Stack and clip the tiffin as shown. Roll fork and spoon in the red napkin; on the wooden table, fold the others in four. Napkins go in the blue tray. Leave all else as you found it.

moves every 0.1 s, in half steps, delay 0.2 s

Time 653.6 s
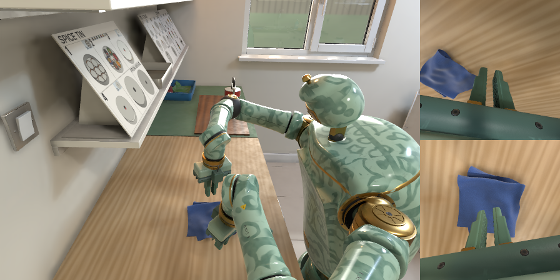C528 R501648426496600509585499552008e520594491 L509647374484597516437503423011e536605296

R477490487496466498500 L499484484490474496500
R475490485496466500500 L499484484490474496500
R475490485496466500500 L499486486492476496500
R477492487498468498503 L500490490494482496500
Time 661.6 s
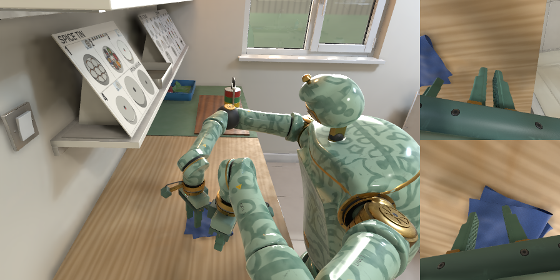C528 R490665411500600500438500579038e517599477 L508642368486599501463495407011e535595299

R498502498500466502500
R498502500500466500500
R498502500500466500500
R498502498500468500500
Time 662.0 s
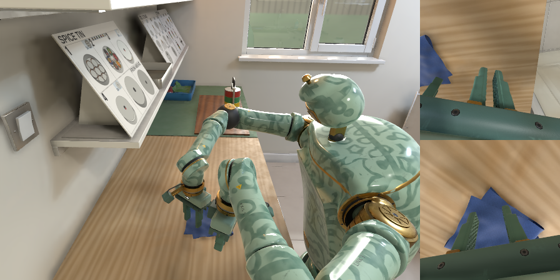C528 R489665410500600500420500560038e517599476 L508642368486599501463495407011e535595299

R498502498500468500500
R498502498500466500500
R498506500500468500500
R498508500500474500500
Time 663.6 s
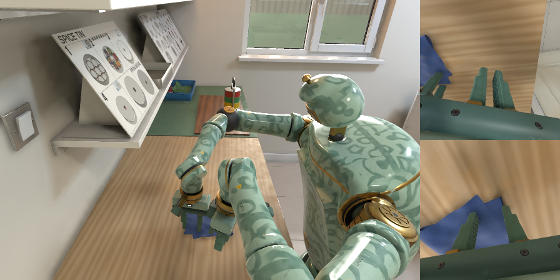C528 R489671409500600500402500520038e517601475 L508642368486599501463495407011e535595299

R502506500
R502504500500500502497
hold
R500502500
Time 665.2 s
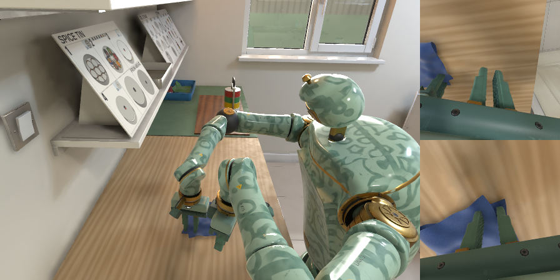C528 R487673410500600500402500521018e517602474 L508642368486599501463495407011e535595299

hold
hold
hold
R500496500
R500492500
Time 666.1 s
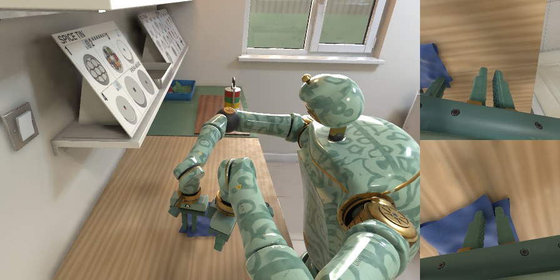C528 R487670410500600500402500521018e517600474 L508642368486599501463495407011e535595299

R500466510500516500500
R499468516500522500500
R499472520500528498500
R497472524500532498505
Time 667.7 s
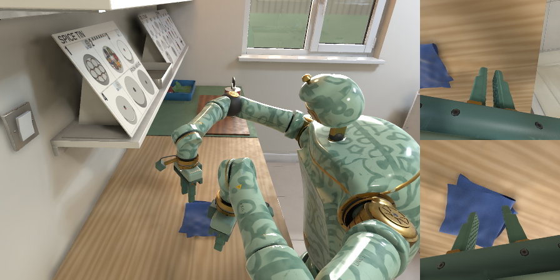C528 R484652427500600500452500588041e520591490 L508642368486599501463495407011e535595299

R499488524500534500500
R497488524500534500503
R499488522500534500500
R499488522500532500500
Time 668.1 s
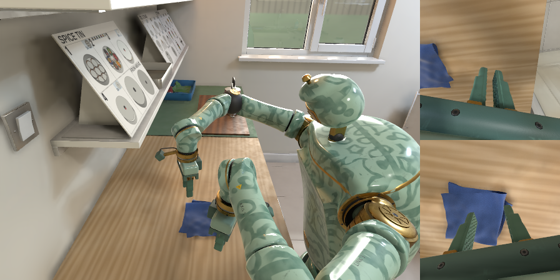C528 R483650433500600500479500598047e522590494 L508642368486599501463495407011e535595299

R499490522500530500500
R499492518500526500503
R501494512500518500500
R500494508500510500500
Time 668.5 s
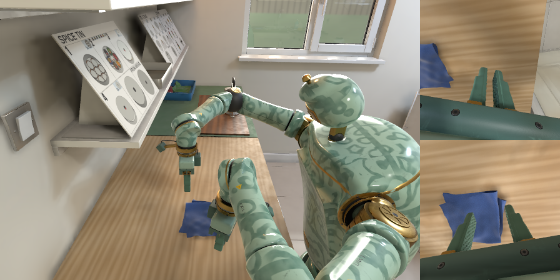C528 R483648437500600500500500600050e523590497 L508642368486599501463495407011e535595299

R502496504502506500500
hold
R502500500500500500500
hold
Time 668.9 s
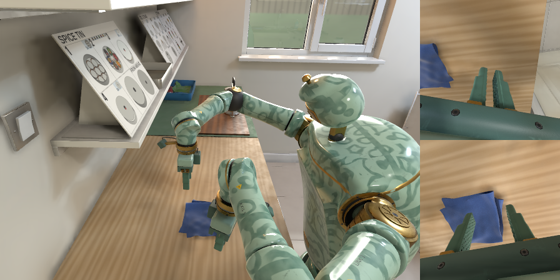C528 R483647438500600501503499600050e523590497 L508642368486599501463495407011e535595299

hold
L498500504502504500500
R500500500500500500495 L494504508502508500503
R500504500 L489506515504514500500
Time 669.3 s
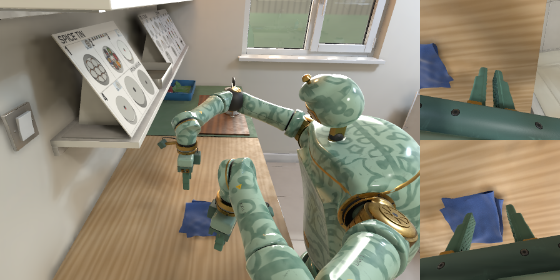C528 R483647438500600500503500600049e523590498 L508643369486599502461496408011e535595299

R502506500500500500495 L483508521506520500495
R502506500 L477512529510526502500
R500506502500500500496 L473514531510530502500
R500508502 L473514533510532502500
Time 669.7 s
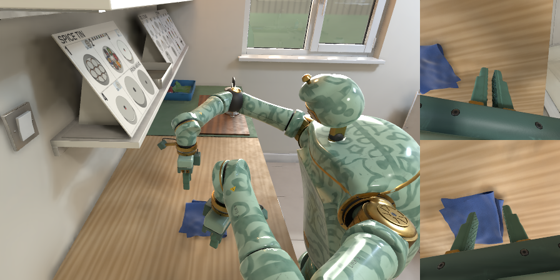C528 R483649438500600500503500600040e523590498 L504645373487599507449499414009e533599301

R502508500500500500495 L471514533510532502500
R502508500 L473516533510532502500
R500508500500500500495 L473514531510530502503
R500508500 L473514533512530501503
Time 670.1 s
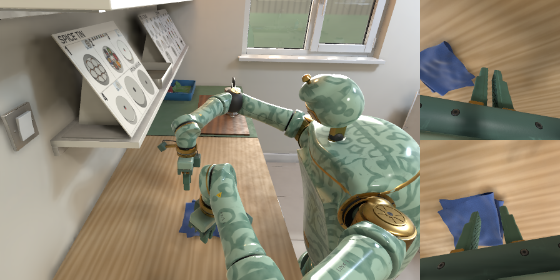C528 R483650438500600500503500600031e523591498 L498648380489598517430505428009e529606304

R502508500500500500495 L473516533512532501495
R502508502 L476516535510532504500
R500510502500500500494 L476516537510530506500
R502510502 L478518537512528507500
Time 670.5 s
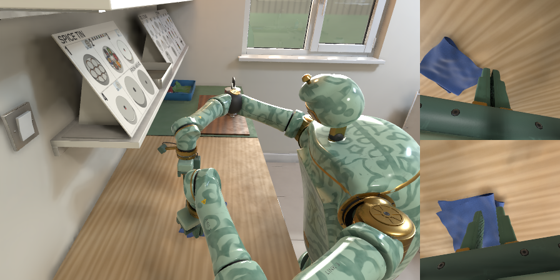C528 R483653438500600500503500600015e522593498 L492652388494596527414509449003e526613308

R502512500500500500495 L478520537514528507495
R502510500 L478520537512528507500
R502510500 L478520539512530507500
R502512502 L478520539512530509500
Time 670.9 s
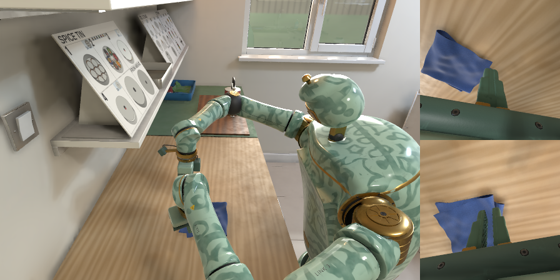C528 R483655438501600500503500600010e522594498 L487656395496593536406509467000e523621314

R502512500500500500490 L480522539512528509500
R502512500 L482520537512524507500
R502512500 L483520533510522508500
R502512502 L489518527508516506500
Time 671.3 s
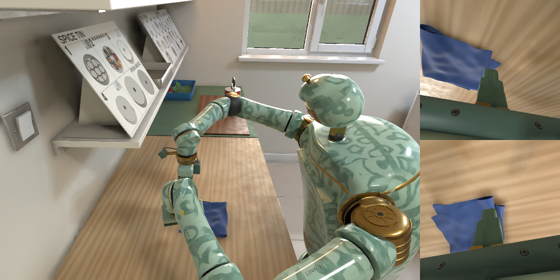C528 R483658438501600500503500600000e522596498 L482661404501589545401505490000e521628320

R502512502 L493518522506512506500
R502514500 L495518520504510506500
R500514500 L497518518504508504500
R502512500 L499518516502506504500
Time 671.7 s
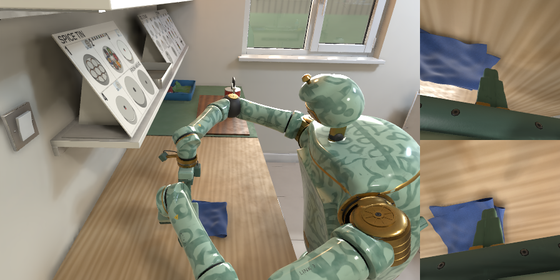C528 R483661438501600500503500600000e522597499 L480665408502588548400502499000e521633325

R502510502 L501514512502504504500
R502506502 L500510510
R500504500 L500506506502502502500
hold
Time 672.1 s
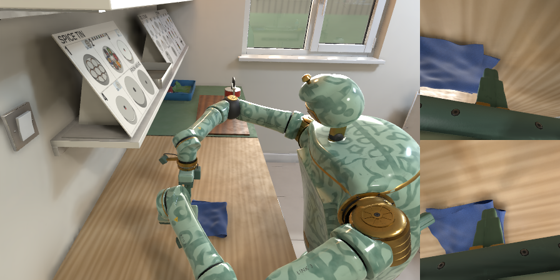C528 R483663438501600500503500600000e521599499 L480668411502587550400500503000e521635327

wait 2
R502498500
hold
L500506500
L500512500
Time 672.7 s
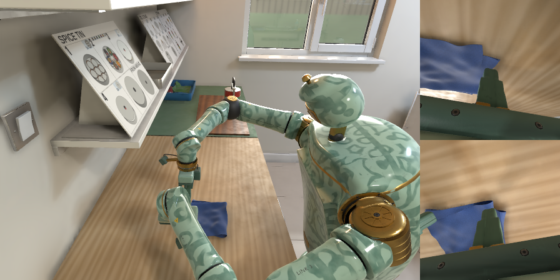C528 R483664438501600500503500600000e521599499 L480669411502586550400500504000e521636327

L502512500
L502508500
L502504500
L500504500
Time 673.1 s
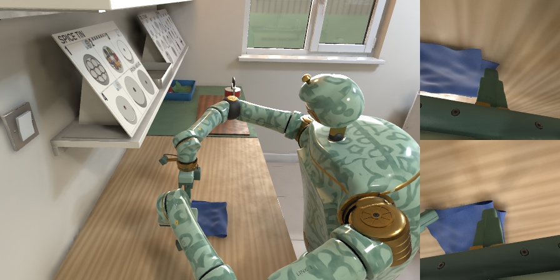C528 R483664438501600500503500600000e521599499 L480671411502586550400500504000e521637327

L500506500
L502506500
hold
hold
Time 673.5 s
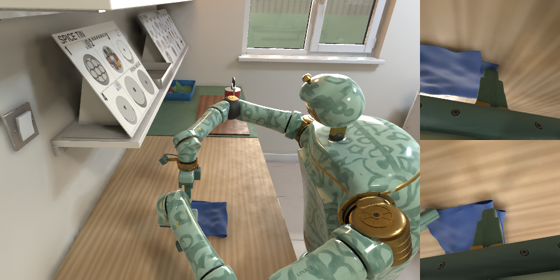C528 R483664438501600500503500600000e521599499 L480671411501586551400499504000e522637327

hold
R500502500
R500504500
R500510500
R500514498
R500518498 L500504500
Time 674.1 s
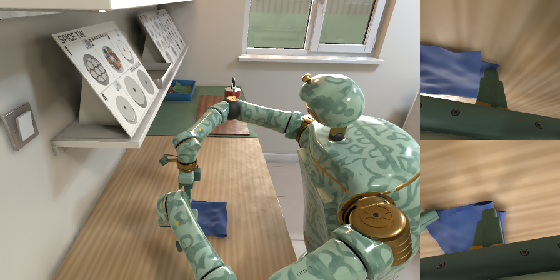C528 R483665438500600500503500600000e521600499 L480671411501586551400499504000e522637327

R500520498
R500518500
R500516500
R500512500
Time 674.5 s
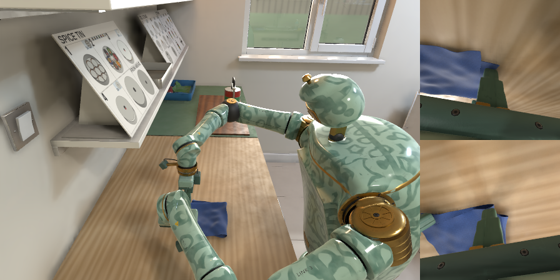C528 R483669438501600500503500600000e521602498 L480671411501586550400500504000e522637327

R500508498
hold
hold
hold
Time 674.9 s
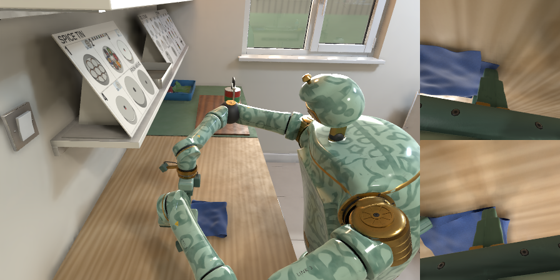C528 R483671438501600500503500600000e521603498 L480671411501586550400500504000e522637327

R500502500
R500508500
R500510500
R500506500
R502502500
R502502500
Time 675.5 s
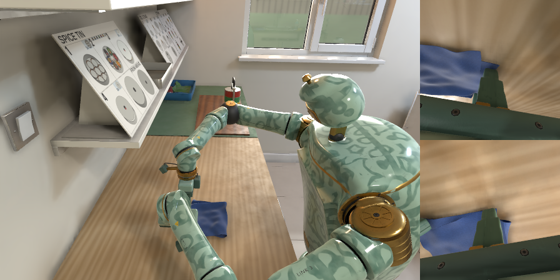C528 R483672438501600500503500600000e520604498 L480671411502586550400500504000e522637327

R500502500
R500502500
R500502502
R500502506
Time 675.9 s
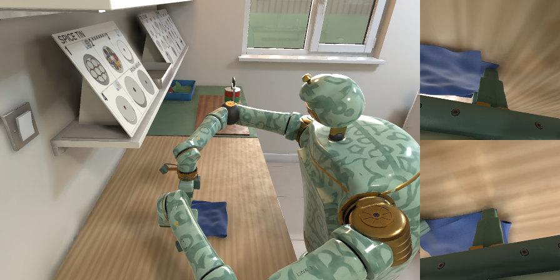C528 R483673438500600500503500600000e520605498 L480671411502586550400500504000e522637327

R500500508
R502500510
R503502512
R501502512
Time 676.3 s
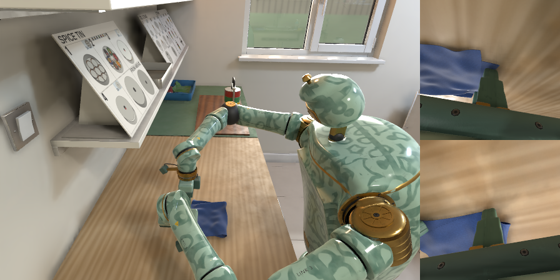C528 R483673439500600500503500600000e521605499 L480671411502586551400500504000e522637327

R501500512
R501502514
R501502514
R501500512
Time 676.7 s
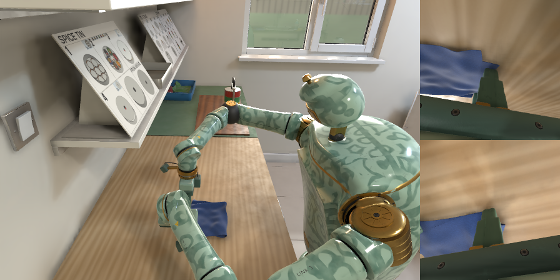C528 R483673442500600500503500600000e522605501 L480671411502586551400500504000e522637327

R500502510
R500502508
R502500506
R502502504
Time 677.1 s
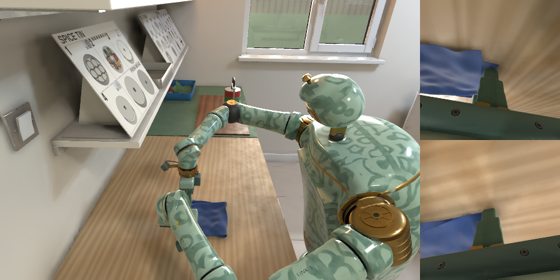C528 R483674444500600500503500600000e522605503 L480671411501586550400500504000e522637327

R500502502 L502506500
hold
L500504500
hold
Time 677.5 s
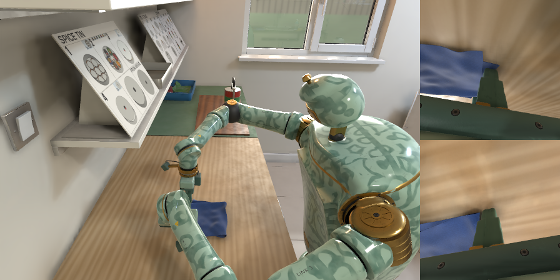C528 R483674444501600500503500600000e522605503 L480671411501586550400500504000e522637327

hold
R500496500
R502490500500500500510
R502482500500500502507
R500476498
R500472494498500500500
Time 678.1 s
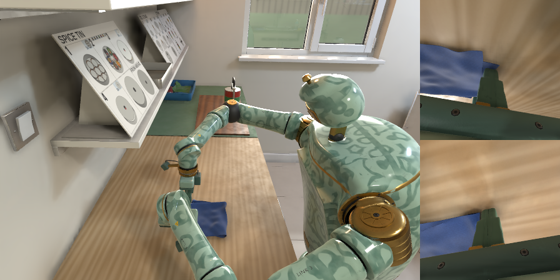C528 R483672444500600500503500600010e523604504 L480671411502586550400500504000e522637327

R502472490496500500521
R501476484496500500500 L502506500
R501482480496500500518
R501494476494500500500
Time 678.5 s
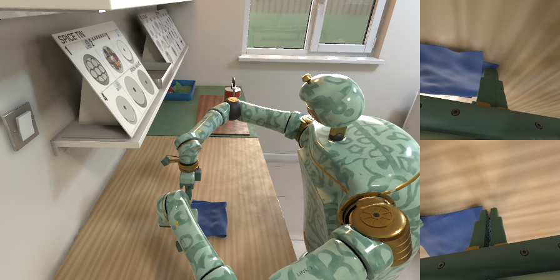C528 R483667443500600498503502600025e523601503 L480671411502586550400500504000e522637327

R501502478
R501512484
R501518488498500500500 L500504500
R502520494
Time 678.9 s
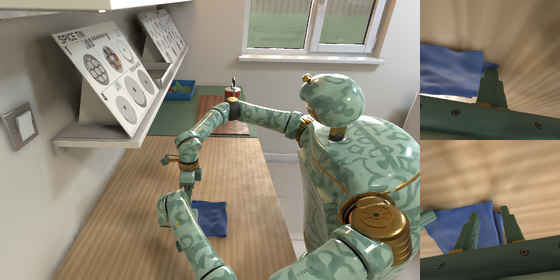C528 R483667438500600496503504600034e522602501 L480671411501586551400499504000e522637327

R500516498
R500510498
R500508500
hold
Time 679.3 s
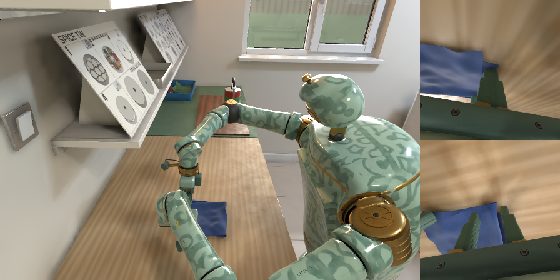C528 R484670437500600495503505600034e521604501 L480671411501586550400500504000e522637327

hold
hold
R500504500
R500510500
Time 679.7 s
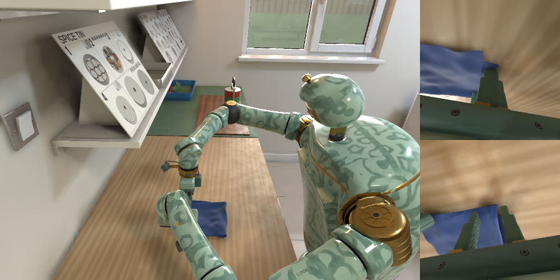C528 R484671437500600495503505600034e521605501 L480671411501586550400500504000e522637327

R500512500
R502508498
R502506498
R500504500
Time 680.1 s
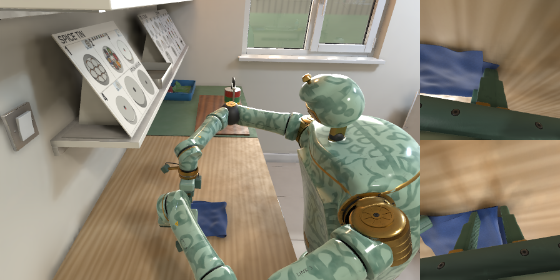C528 R484673437500600495503505600034e521606501 L480671411502586550400500504000e522637327

R500504500
hold
L502506500
hold
R500502502500500500497
R500502504
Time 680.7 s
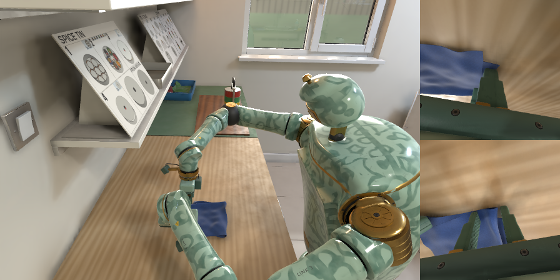C528 R484673437500600494503506600034e521606501 L480671411501586550400499504000e522637327

R500504504500500500495
R500504506
R502504508502500500496
R502502508
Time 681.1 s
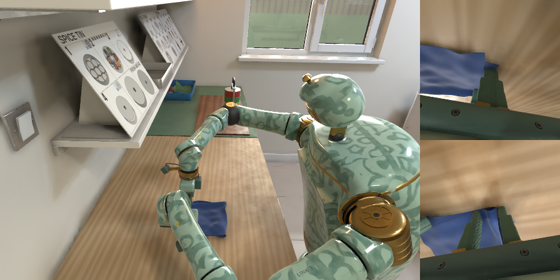C528 R484673437499600494503506600024e521607501 L480671411501586551400499503000e522638327

R500504506502500500495
R500504506
R500504508500502500496 L500504500
R500504508
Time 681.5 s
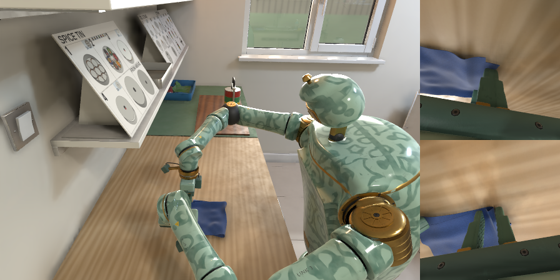C528 R484673438499600494503506600019e522606502 L480671411501586551400499503000e522638327

R500504506502500500496
R502502506 L502506500
R502504508502500500497
R500504508
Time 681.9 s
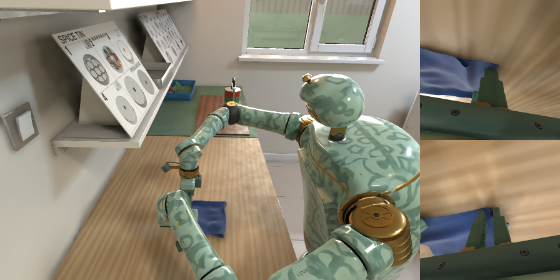C528 R484673439499600495503505600011e522606503 L480671411501586551400499504000e522637327

R500504508500500500495 L500504500
R500504510
L500506500
hold
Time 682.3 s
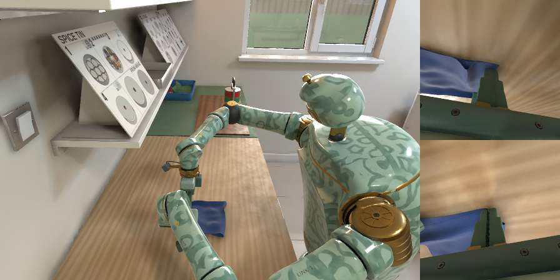C528 R484673441499600494503506600002e523606504 L480671411501586551400500504000e522637327

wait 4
L500498500
L500496498
L498490496498500500500
L498480492498498498500
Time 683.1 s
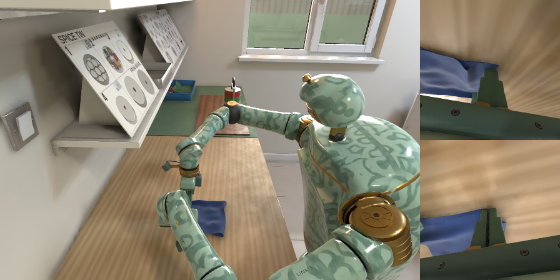C528 R484673441499600494504506600002e523606504 L479671411502586550400500504000e521637327

L499468482496496498500
L503460474494492496500
L508456464492486494500
L514456457490482492500
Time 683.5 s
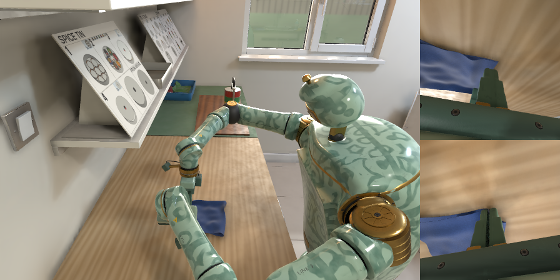C528 R484673441499600494504506600002e523606504 L479665407501588548400501500000e521633325

L518460453488476493500
L522466455486472491500
L526472457486470491500
L526474459488470493500
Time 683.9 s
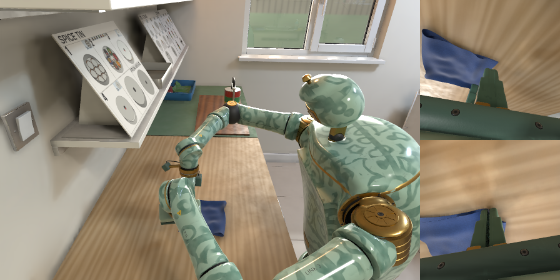C528 R484673441499600494504506600002e523606504 L483657398498591540402506483000e522624317

L528474457488468493500
L528476457486468493500
L528476459486468493500
L528478461488468493500
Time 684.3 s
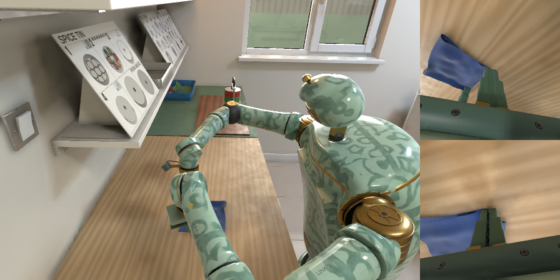C528 R484673441499600494504506600002e523606504 L489651388494595530410507457000e525616310

L530482463488468495500
L531484467488466497500
L531486469488466497500
L531488471490466496500
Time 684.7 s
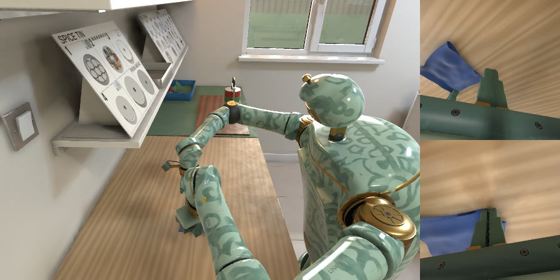C528 R484673441499600494504506600002e523606504 L496647381490598520424505436000e528608305

L531490471490466498500
L531490471490466500500
L531490471490468500500
L531490471490468498500
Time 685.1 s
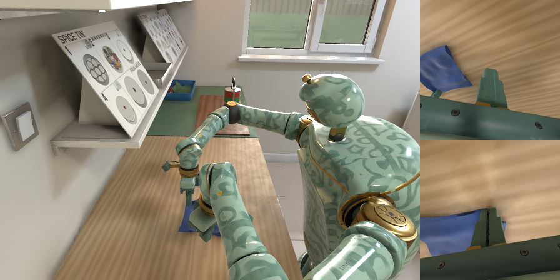C528 R484673441499600494504506600002e523606504 L501645375487599511440501420000e532601302

L529490473490470498500
L525492477492474498500
L517494485494482498500
L512496489496488498500
